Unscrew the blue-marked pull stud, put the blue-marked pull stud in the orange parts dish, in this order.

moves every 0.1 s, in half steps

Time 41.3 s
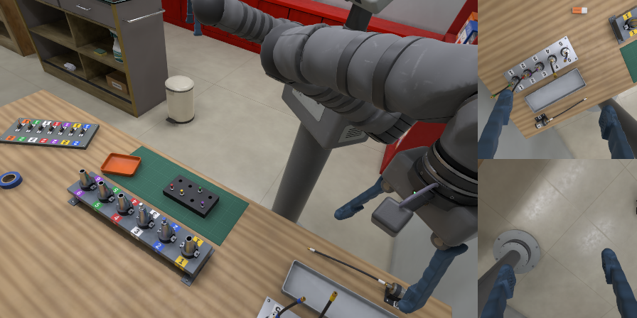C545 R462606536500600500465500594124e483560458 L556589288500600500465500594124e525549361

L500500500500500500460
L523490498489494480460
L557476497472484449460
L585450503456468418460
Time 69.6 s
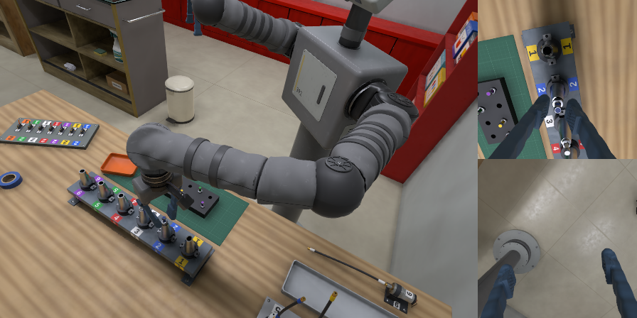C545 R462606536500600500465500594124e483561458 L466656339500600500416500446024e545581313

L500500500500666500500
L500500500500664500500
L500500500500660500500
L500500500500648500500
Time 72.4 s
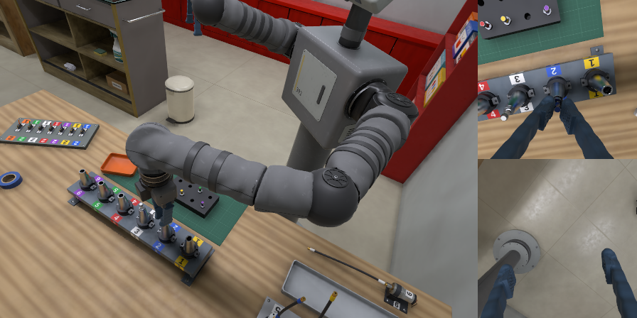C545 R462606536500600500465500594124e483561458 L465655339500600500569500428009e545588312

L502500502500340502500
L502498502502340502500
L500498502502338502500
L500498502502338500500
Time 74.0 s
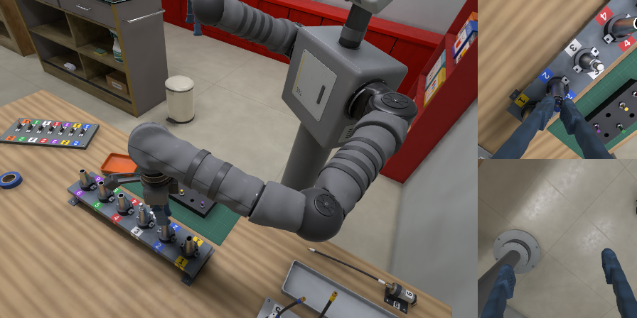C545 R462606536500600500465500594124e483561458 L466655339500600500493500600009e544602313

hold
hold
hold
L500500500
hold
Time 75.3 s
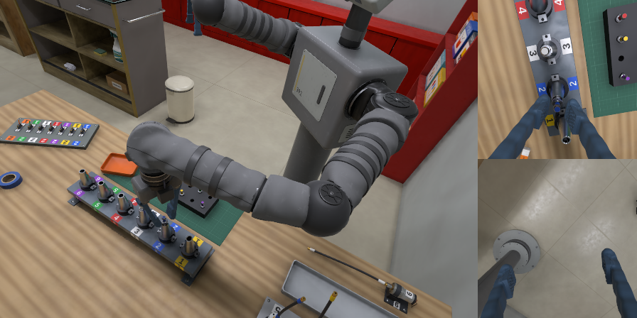C545 R462606536500600500465500594124e483561458 L465655339500600500585500553023e545595312

L500502500500664500500
L500502500500664500500
L500502500500664500500
L500502500500664500500
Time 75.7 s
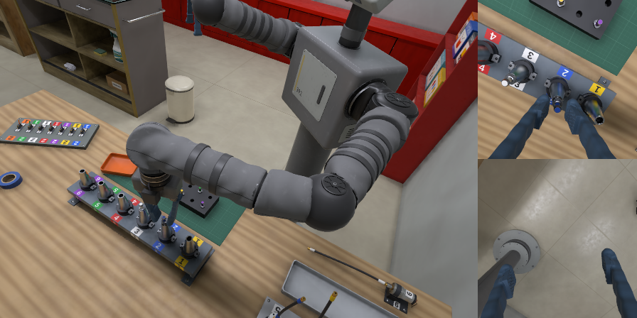C545 R462606536500600500465500594124e483561458 L466655339500600500594500467023e545590312

L500500500500664500500
L500500500500664500500
L500498500500664500500e500482502
L500500500498664500500
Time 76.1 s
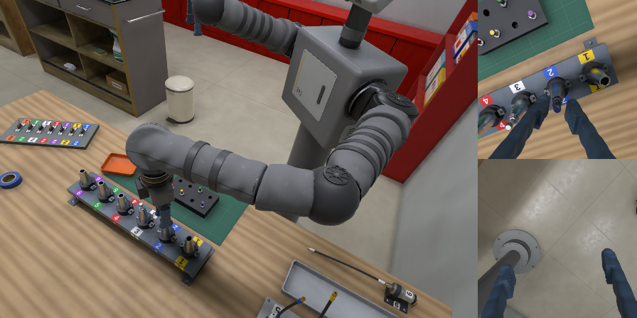C545 R462606536500600500465500594124e483561458 L466655339500600500533500406023e545586313

L500500500500664500500
L500500500500666500500
L500500500500666500500
L500498500500664500500
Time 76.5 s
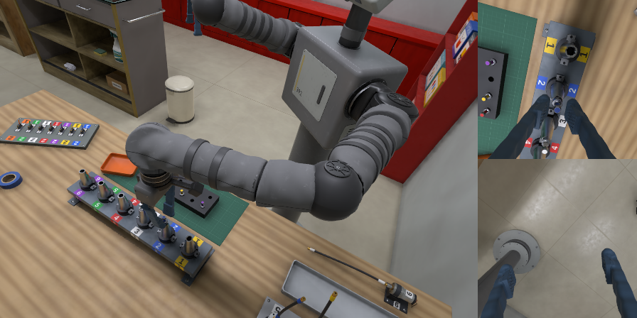C545 R462606536500600500465500594124e483561458 L465655339500600500447500415023e545583313

L500500500500664500500
L500500500500664500500
L500500500500664500500
L500500500500664500500
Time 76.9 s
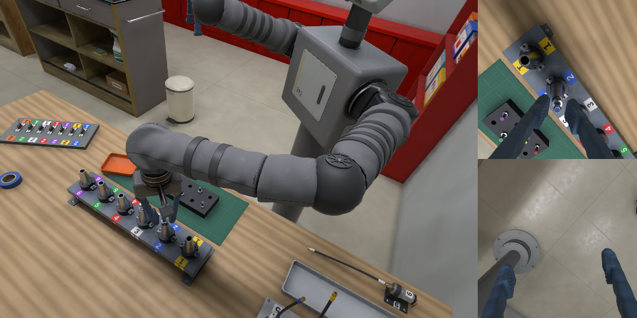C545 R462606536500600500465500594124e483561458 L466655339500600500401500488023e545580313

L500498500500662500500
L500500500498650500500
L500500500498628500477
L500500500498586500500
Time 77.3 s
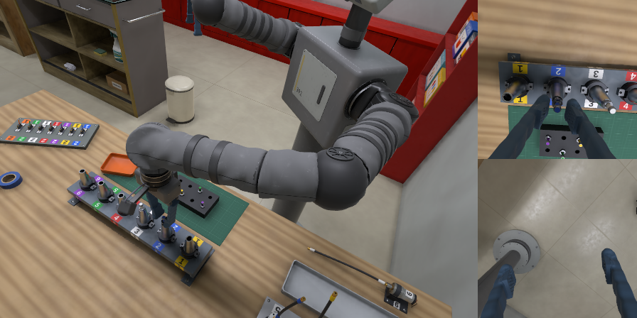C545 R462606536500600500465500594124e483561458 L466655339500600500424500565023e544577314

L500500500500546498500
hold
hold
L500500500500502500500
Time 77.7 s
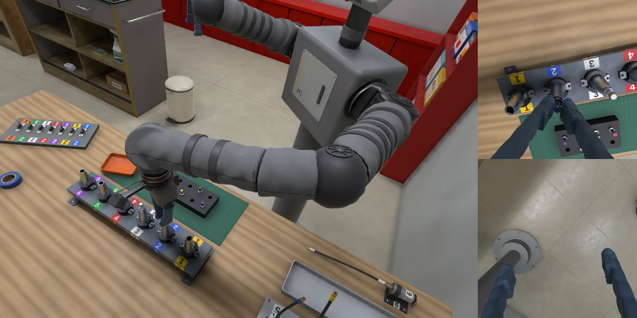C545 R462606536500600500465500594124e483561458 L466655339500600500439500579009e544576314

L500500500500490500500
L500500500500448500500
L500500500500400500500
L500500500500364500500
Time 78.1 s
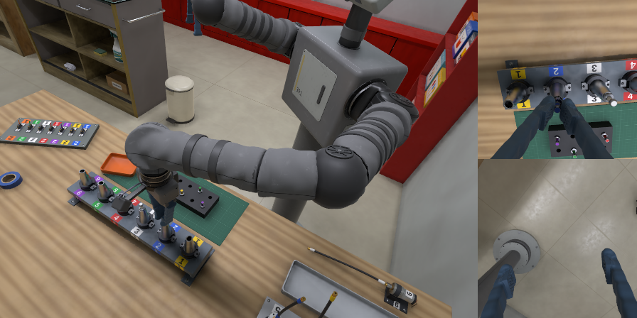C545 R462606536500600500465500594124e483561458 L466655339500600500424500565009e544577314

L500500500500346500500
L500500500500342500500
L500500500500340502500
L500500500500340502500
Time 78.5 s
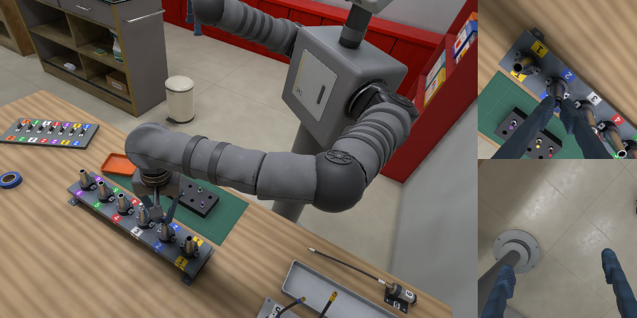C545 R462606536500600500465500594124e483561458 L466655339500600500401500486008e544579314

L500500500500338502500
L500500500500338500500e503526494
L500500500500338502500
L500500500500340502500
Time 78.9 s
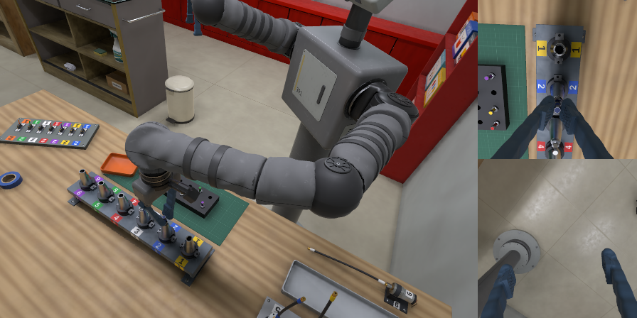C545 R462606536500600500465500594124e483561458 L466655339500600500448500415008e544582313

L500500500500340502500
L500500500502340502500
L500500500502338500500
L500500500502338500500
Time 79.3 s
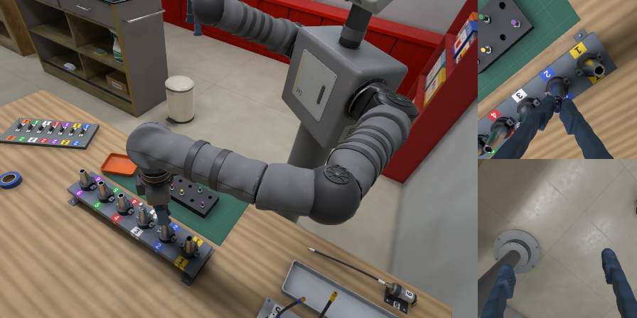C545 R462606536500600500465500594124e483561458 L466655339500600500532500405008e545586312

L500500500500338500500
L500500500500340500500
L500500500500340500500
L500498500500338500500
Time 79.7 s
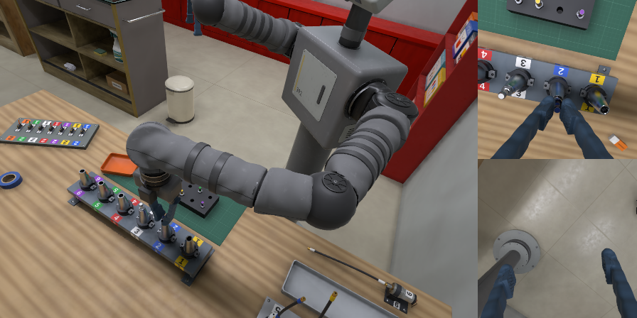C545 R462606536500600500465500594124e483561458 L466655339500600500593500464008e545590312

L500498500500338500500
L500496500500338502500
L500496500500340502500
L500496500502340502500
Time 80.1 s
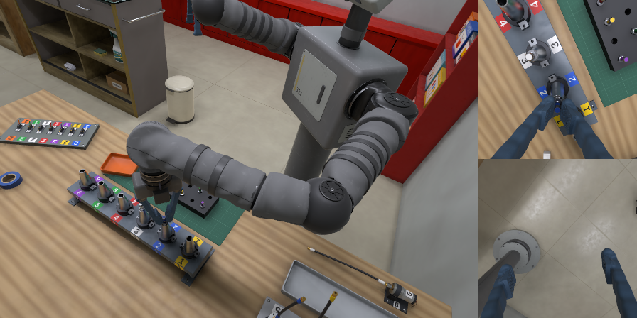C545 R462606536500600500465500594124e483561458 L466655339500600499587500549009e544594312

L500494500502340502500
L500494500502338500500e497538506
L500492500500350500500
L500492500500392500500
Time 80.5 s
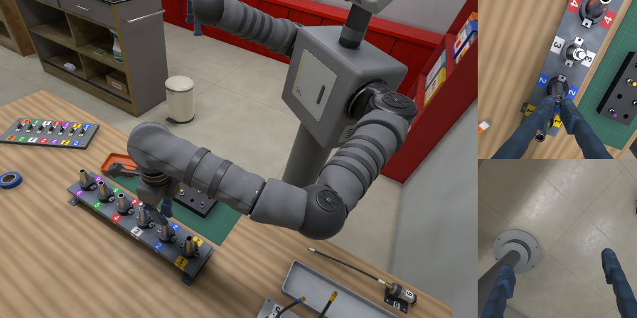C545 R462606536500600500465500594124e483561458 L466655339500600500520500598009e544600313

hold
hold
L500494500502492500500
hold
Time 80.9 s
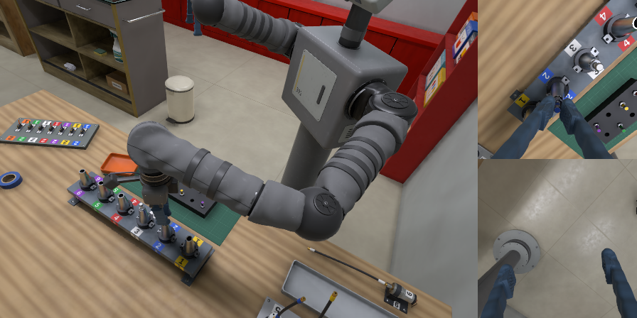C545 R462606536500600500465500594124e483561458 L466655339500600500494500600009e544601314

hold
L500494500500500500515
hold
hold
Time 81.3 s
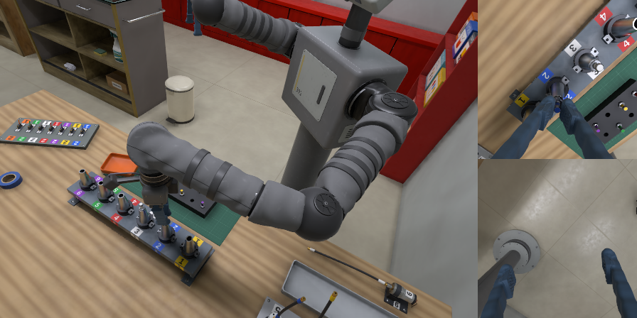C545 R462606536500600500465500594124e483561458 L466655339500600500493500600009e544602313

hold
L502500500500500500500
hold
L502502500500512500500
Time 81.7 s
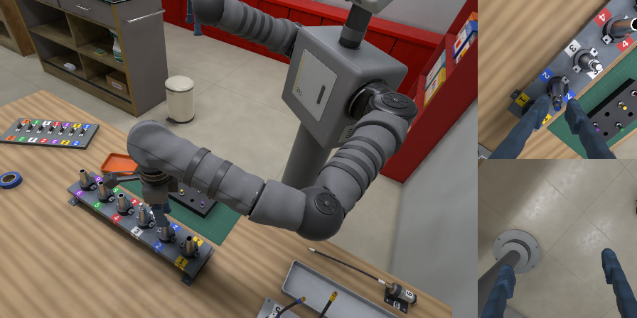C545 R462606536500600500465500594124e483561458 L466654339500600500493500600024e544601313

L500502500500554500500
L500502500500602500500
L500502500500638500500
L500504500500656500500
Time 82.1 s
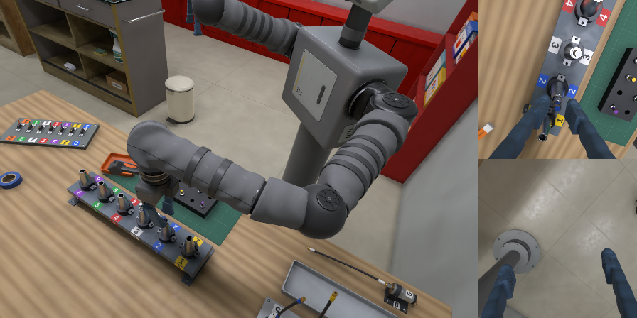C545 R462606536500600500465500594124e483561458 L466654339500600500544500590024e544598313

L500502500500662500500
L500502500500664500500
L500502500500664500500
L500502500500664500500
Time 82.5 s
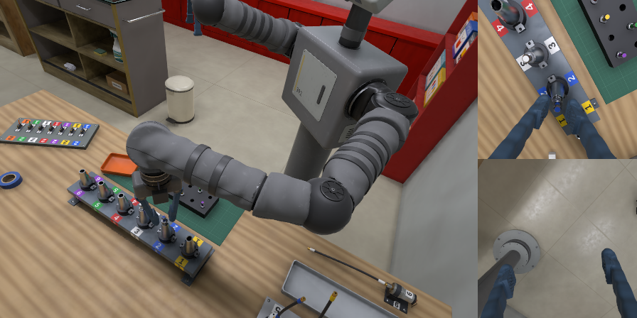C545 R462606536500600500465500594124e483561458 L465655339500600500598500522024e545593312

L500502500500664500500
L500500500500664500500
L500502500500664500500
L500500500500664500500
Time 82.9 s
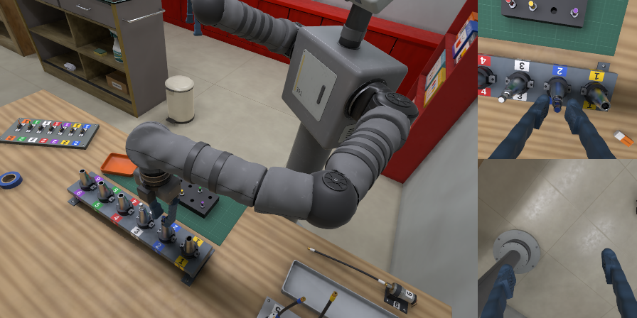C545 R462606536500600500465500594124e483561458 L466655339500600500578500438024e545589312

L500500500500664500500
L500500500500664500500
L500500500500664500500
L500500500500666500500
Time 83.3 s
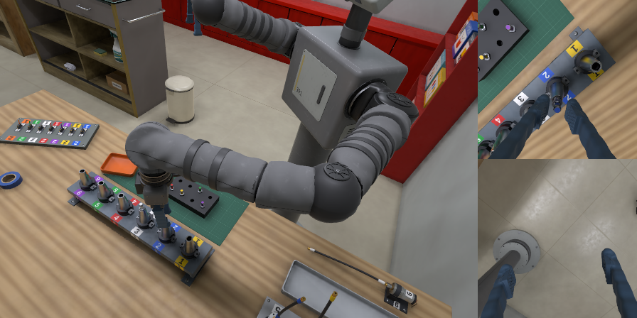C545 R462606536500600500465500594124e483561458 L466655339500600500500500400024e545584313

L500500500500666500500
L500500500500664500500
L500500500500664500500
L500498500500664500500
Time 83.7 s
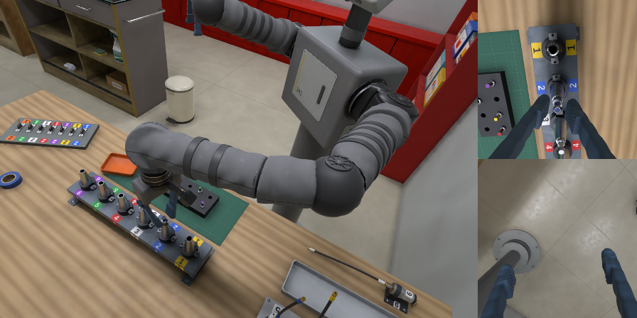C545 R462606536500600500465500594124e483561458 L466655339500600500422500437024e544581313

L500500500500664500500
L500500500500664500500
L500500500500664500500
L500500500500662500500
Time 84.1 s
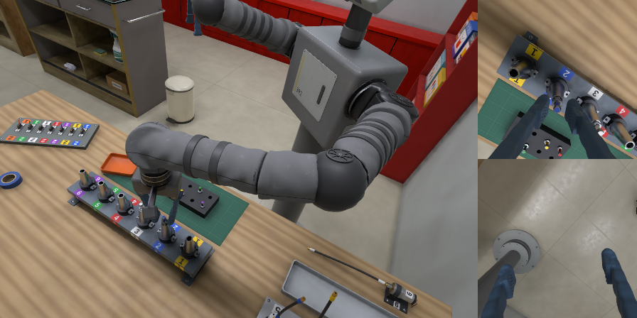C545 R462606536500600500465500594124e483561458 L466655339500600500402500522024e544578314

L500500500500650500500
L500498500498628500476
L500500500498586500500
hold
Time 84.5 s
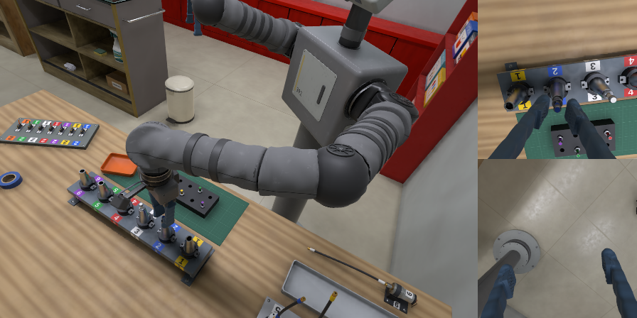C545 R462606536500600500465500594124e483561458 L466655339500600500436500576024e544576314

L500500500500518500500
hold
hold
hold
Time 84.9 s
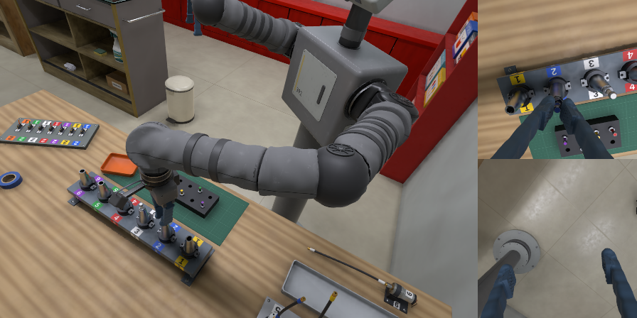C545 R462606536500600500465500594124e483561458 L466655339500600500439500579009e544576314

hold
L500498500500490500500
L500498500500448500500
L500498500500400500500
L500498500500364500500e501518496
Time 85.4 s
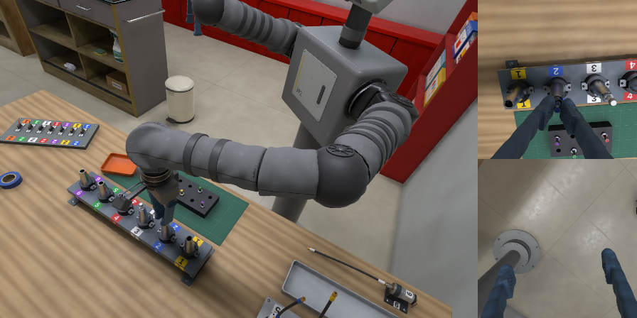C545 R462606536500600500465500594124e483561458 L466655339500600500424500565009e544576314

L500498500502346500500
L500498500502342500500
L500498500502340500500
L500498500500340500500
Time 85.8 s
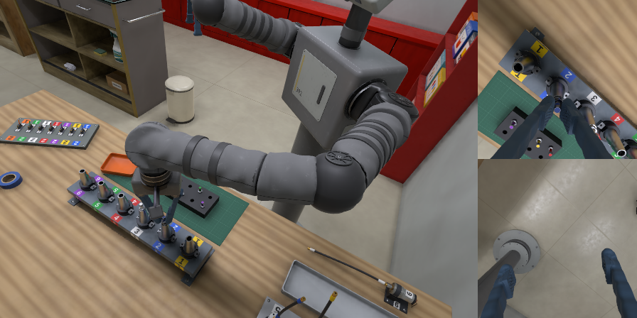C545 R462606536500600500465500594124e483561458 L466655339500600500401500486009e544579314

L500498500500338502500
L500498500500338502500
L500498500500338502500
L500498500500340500500
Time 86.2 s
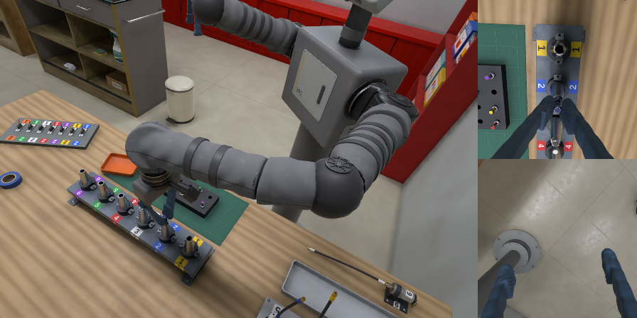C545 R462606536500600500465500594124e483561458 L466655339500600500448500415009e544582313

L500498500500340500500
L500498500500340500500
L500498500500338502500
L500498500500338502500
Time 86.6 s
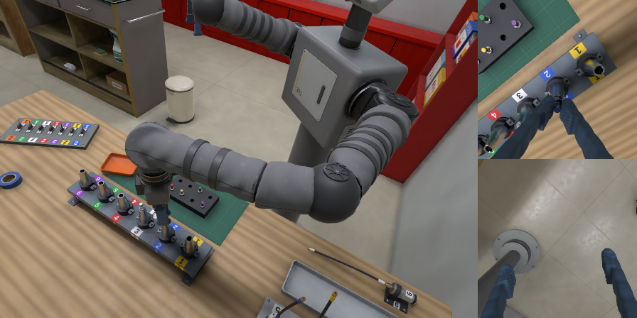C545 R462606536500600500465500594124e483561458 L466655339500600500532500405009e544585313

L500498500500338502500
L500498500500340500500
L500498500502340500500
L500498500502340500500
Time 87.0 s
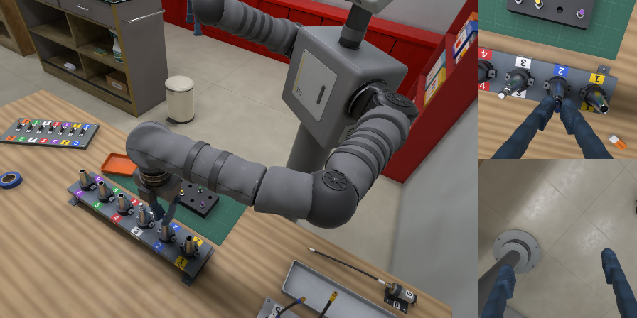C545 R462606536500600500465500594124e483561458 L466655339500600500593500464009e544589312

L500496500500338502500e500534498
L500496500500338500500
L500496500500338500500
L500494500502340502500
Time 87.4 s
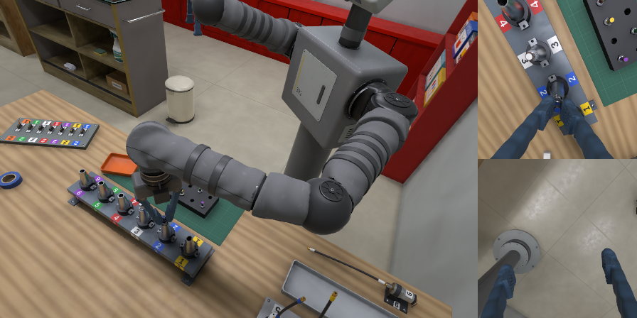C545 R462606536500600500465500594124e483561458 L466655339500600500587500549009e544594312

L500494500500340502500
L500492500500340502500
L500492500500350500500
L500492500502392500500
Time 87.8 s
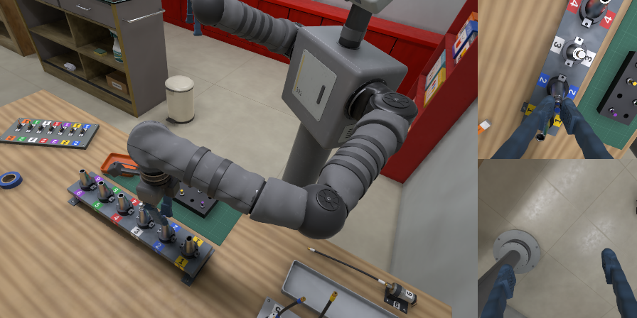C545 R462606536500600500465500594124e483561458 L466655339500600499520501598009e544599313

L500492500502438500500
hold
hold
hold
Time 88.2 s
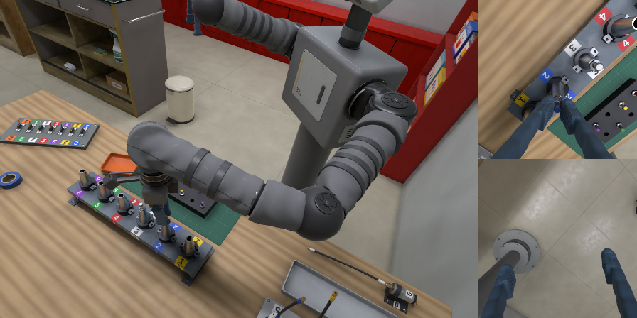C545 R462606536500600500465500594124e483561458 L466655339500600500493500600009e544601313

hold
L500492500500500500514
hold
hold
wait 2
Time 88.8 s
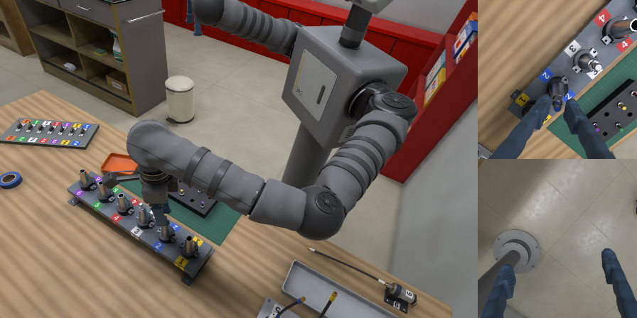C545 R462606536500600500465500594124e483561458 L465653339500600500493500600023e544600313

hold
L502506500500512500500
L502504500500554500500
L500504500500602500500
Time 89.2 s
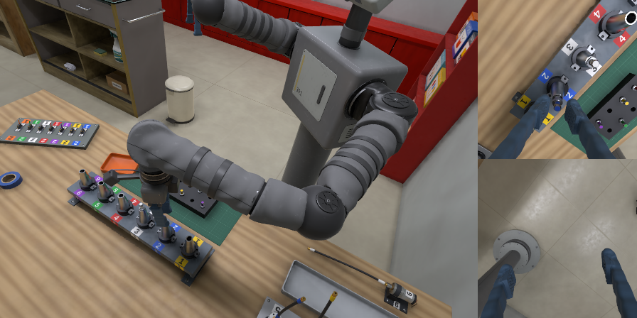C545 R462606536500600500465500594124e483561458 L466654339500600500507500600023e544600313

L500502500500640500500
L500502500500656500500
L500502500500662500500
L500502500500664500500
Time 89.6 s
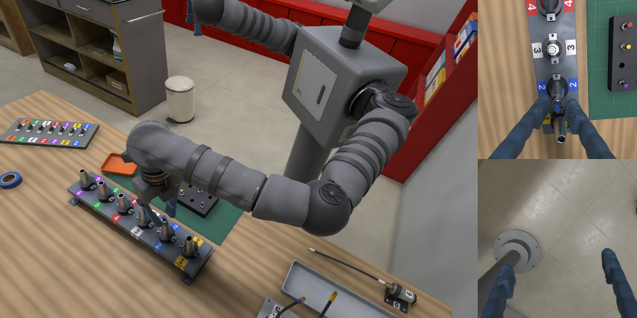C545 R462606536500600500465500594124e483561458 L466654339500600500578500562023e544595312

L500502500498664500500
L500502500500664500500
L500502500500664500500
L500502500500664500500
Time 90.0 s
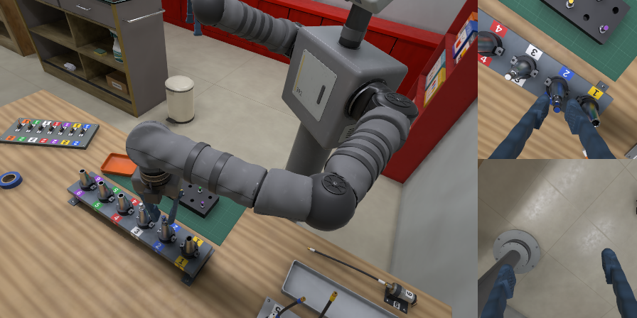C545 R462606536500600500465500594124e483561458 L466654339500600500597500478023e545590312

L500500500500664500500
L500500500500664500500
L500500500500664500500
L500500500500664500500
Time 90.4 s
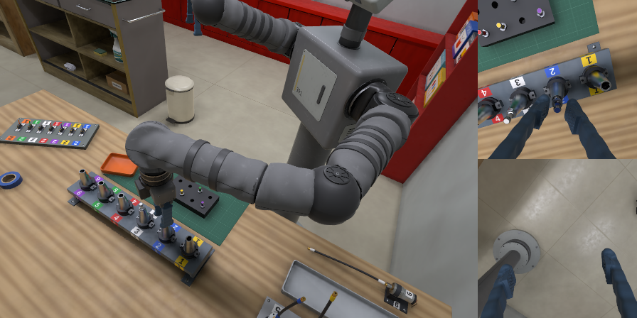C545 R462606536500600500465500594124e483561458 L466655339500600500544500410023e545586313

L500500500500664500500
L500500500500666500500
L500500500500666500500
L500500500500664500500
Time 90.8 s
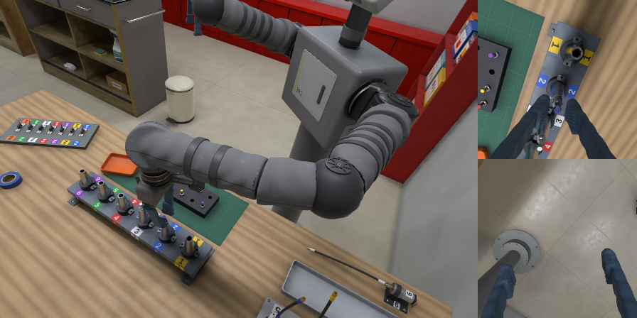C545 R462606536500600500465500594124e483561458 L466655339500600500457500410023e545582313

L500500500500664500500
L500498500500664500500
L500500500500664500500
L500498500500664500500
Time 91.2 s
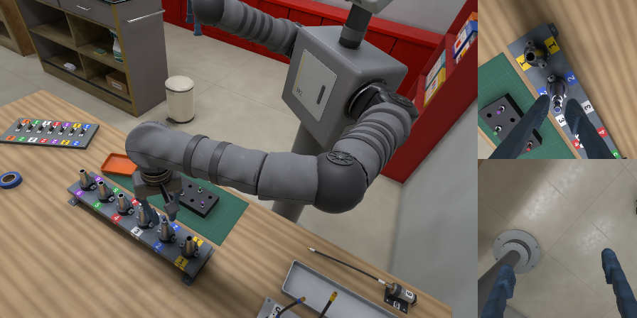C545 R462606536500600500465500594124e483561458 L466654339500600500403500477023e545579314

L500500500500664500500
L500500500500662500500
L500500500498650500500
L500500500498628500477
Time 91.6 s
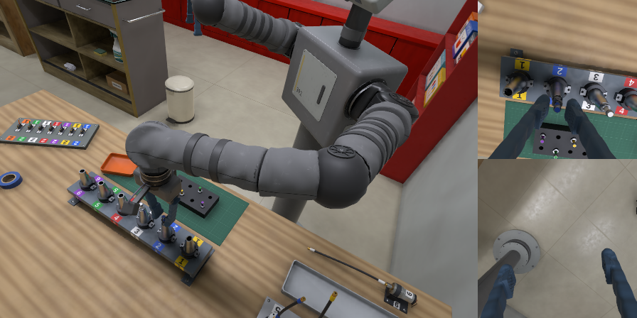C545 R462606536500600500465500594124e483561458 L466654339500600500419500559023e544576314

L500500500498586500500
L500500500500546500500
hold
hold
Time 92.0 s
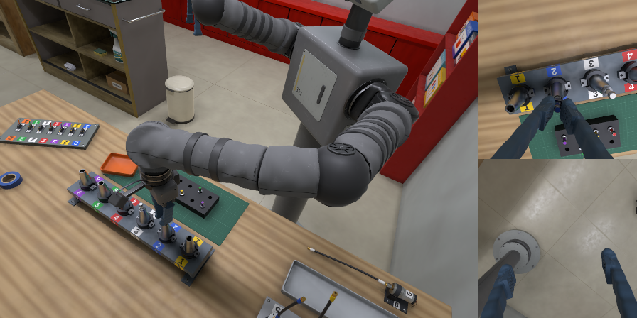C545 R462606536500600500465500594124e483561458 L466655339500600500439500579009e544575314

hold
L500498500500490500500
L500498500500448500500
L500498500500400500500
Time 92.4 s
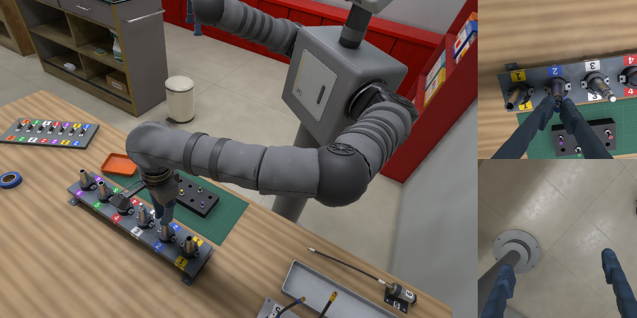C545 R462606536500600500465500594124e483561458 L466655339500600500429500571008e544575314

L500498500502364500500e501520496
L500498500502348500500
L500498500502342500500
L500498500500340500500
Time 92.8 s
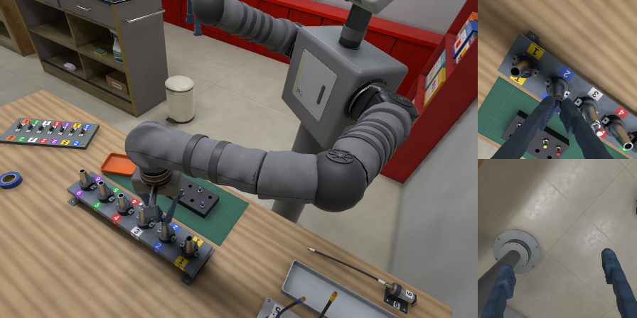C545 R462606536500600500465500594124e483561458 L466655339500600500400500497008e544578314

L500498500500338500500
L500498500500338500500
L500498500500338502500
L500498500500340502500
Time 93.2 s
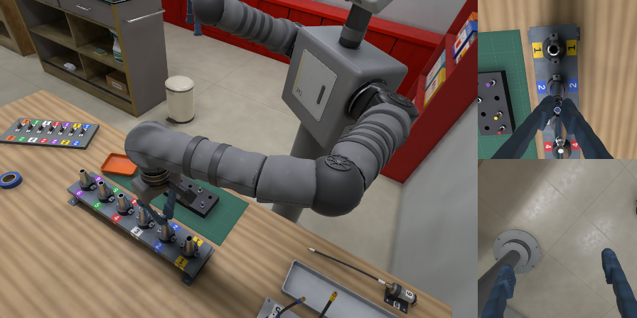C545 R462606536500600500465500594124e483561458 L466654339500600500439500421008e544581313

L500498500500340502500
L500498500500340502500
L500498500500338500500
L500498500502338500500
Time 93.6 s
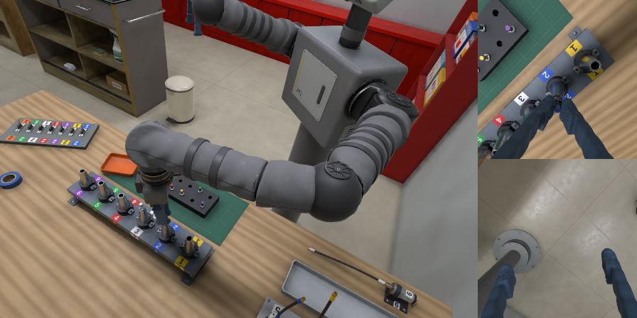C545 R462606536500600500465500594124e483561458 L465654339500600500521500402008e545584313

L500498500502338500500
L500498500500340502500
L500498500500340500500
L500498500500340500500
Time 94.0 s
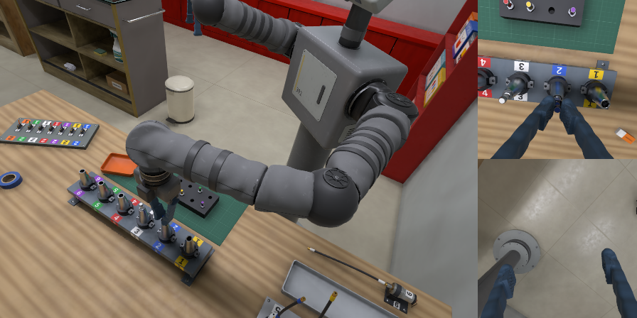C545 R462606536500600500465500594124e483561458 L466654339500600500589500454008e545587312

L500498500500338500500e500532500
L500498500500338500500
L500496500500338500500
L500496502502340502500
